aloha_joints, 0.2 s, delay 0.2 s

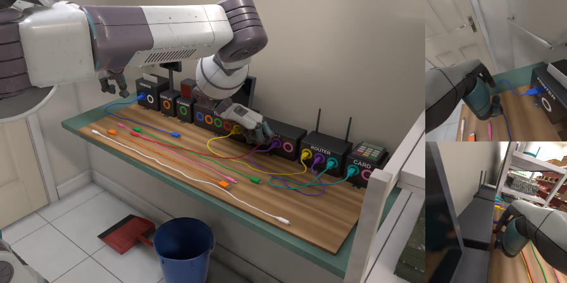R joints 97 17 -131 77 -114 94 -9, 753 -243 53, 27 -29 -92, -14 -96 26, 0, tips 19 52 132, 27 76 135, 9 56 78. L joints 102 47 -124 108 -124 93 -8, 629 354 110, 28 6 -96, 12 -99 -2, 13, tips 24 -35 133, 26 -82 135, 9 -54 93. Torso joints 557. Base. Camera -223 -839 730, 66 55 -51, 64 -77 0
[1.783, 0.824, -2.164, 1.889, -2.165, 1.620, -0.143, 0.11, 0.024, -0.035, 0.133, 0.026, -0.082, 0.135, 0.009, -0.054, 0.093, 1.697, 0.304, -2.291, 1.337, -1.996, 1.640, -0.161, 0.00, 0.019, 0.052, 0.132, 0.027, 0.076, 0.135, 0.009, 0.056, 0.078, 0.557, 0.000, 0.000, 0.000]

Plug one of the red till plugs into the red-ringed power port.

[1.784, 0.824, -2.163, 1.887, -2.165, 1.619, -0.145, 0.11, 0.024, -0.034, 0.133, 0.026, -0.082, 0.136, 0.009, -0.054, 0.093, 1.686, 0.307, -2.269, 1.322, -2.013, 1.649, -0.176, 0.00, 0.023, 0.069, 0.123, 0.031, 0.058, 0.125, 0.009, 0.055, 0.079, 0.557, 0.000, 0.000, 0.000]
